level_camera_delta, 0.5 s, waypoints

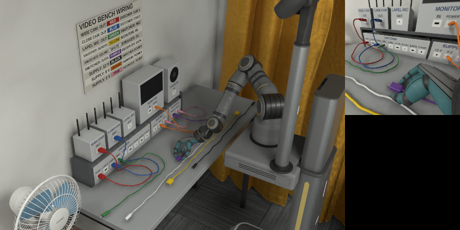R 33 1162 1543, -34 76 -55, -85 0 53, 16, tips 13 19 104, 13 59 105, 6 37 62. Base. Camera 1174, 0 52 85, 100 0 0

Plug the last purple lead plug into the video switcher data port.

R500502499500500500494t499504500i500496500m500500499 B500500500
